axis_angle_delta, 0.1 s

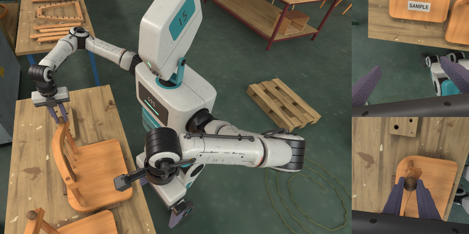R 447 -287 320, 1 0 -100, -96 28 -1, 25. L 354 336 518, 0 0 -100, 0 -100 0, 128. Base. Camera 498 508 1111, -47 -48 -74, -78 62 9

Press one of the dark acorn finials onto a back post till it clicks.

right position: -0.1 -0.2 0.0; rotation: 0.23 0.97 -0.05 0.5; gripper: 4.2
left position: 0.1 -0.1 0.1; rotation: 0.82 0.55 -0.15 0.1
base: 0.0 0.0 0.0
